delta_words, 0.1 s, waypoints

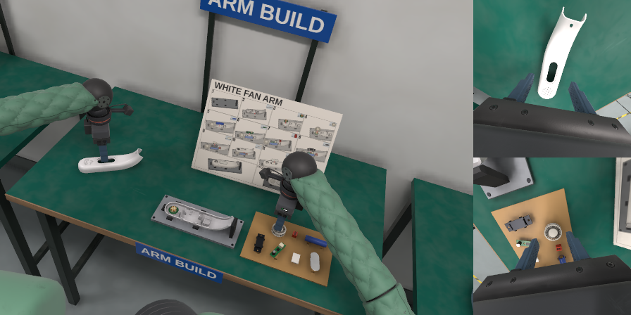R 247 897 693, -1 100 0, 35 0 94, 54. L -301 890 903, 0 100 0, 26 0 -97, 70. Base. Camera 964, 9 69 72, 99 -13 0

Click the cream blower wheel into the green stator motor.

R right 2 down 7 away 1 tipaway 0 L down 1 away 1 cw 1 close 1 B500500500
